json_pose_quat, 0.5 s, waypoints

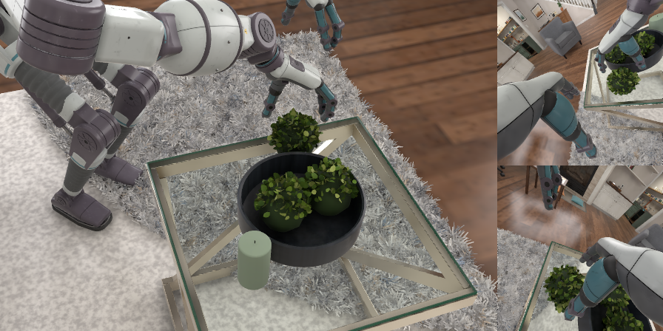R 718 -45 724, 0 -1 -100, 88 48 -1, 112, tips 21 -9 153, 30 122 155, 6 124 154. L 651 166 795, 0 0 -100, -95 30 0, 119, tips 22 14 152, 30 -130 154, 6 -130 154. Camera 1083 -1089 1692, -29 63 -72, 90 44 2
{"right": {"position": [0.718, -0.045, 0.724], "rotation": [0.000, 0.509, 0.861, -0.004], "gripper": 0.112, "thumb": [0.021, -0.009, 0.153], "index": [0.030, 0.122, 0.155], "middle": [0.006, 0.124, 0.154]}, "left": {"position": [0.651, 0.166, 0.795], "rotation": [0.001, -0.591, 0.807, 0.001], "gripper": 0.119, "thumb": [0.022, 0.014, 0.152], "index": [0.030, -0.130, 0.154], "middle": [0.006, -0.130, 0.154]}}

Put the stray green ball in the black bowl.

{"right": {"position": [0.720, -0.034, 0.726], "rotation": [-0.002, 0.502, 0.865, 0.001], "gripper": 0.119, "thumb": [0.022, -0.014, 0.152], "index": [0.030, 0.129, 0.154], "middle": [0.006, 0.129, 0.155]}}
